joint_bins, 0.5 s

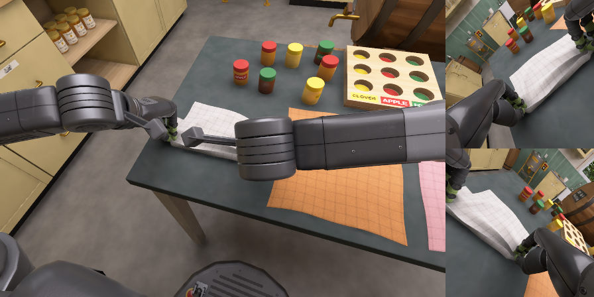R joints 100 8 -95 119 -128 94 -76, 396 70 20, 1 0 -100, 99 14 1, 0, tips 15 44 122, 21 55 127, 4 55 125, -13 47 122, -27 49 109. L joints 74 83 -70 142 54 -67 57, 390 275 21, 0 0 -100, -99 13 0, 0, tips 13 -42 122, 22 -50 125, 3 -52 125, -12 -47 122, -27 -49 109. Torso joints 187. Base. Head 20 48. Camera 142 29 437, 50 23 -83, 34 -94 -5

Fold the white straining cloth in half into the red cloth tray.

128 131 128 122 128 123 122 226 126 72 137 129 180 133 128 167 130 128 163 128 127 162 126 134 124 133 123 138 122 123 197 125 180 139 130 82 135 127 93 131 128 97 128 128 95 127 128 128 128 128 128 128
